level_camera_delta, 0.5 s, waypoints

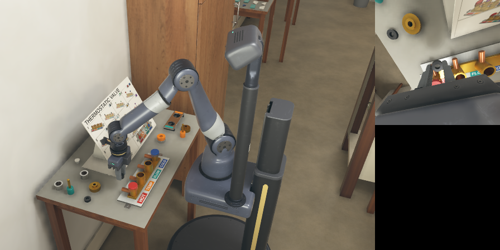R -249 1133 1186, -1 100 0, 33 1 94, 27. Base. Camera 1218, 2 59 81, 100 -3 0

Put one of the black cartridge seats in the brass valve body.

R578500525500500499490 B500500500
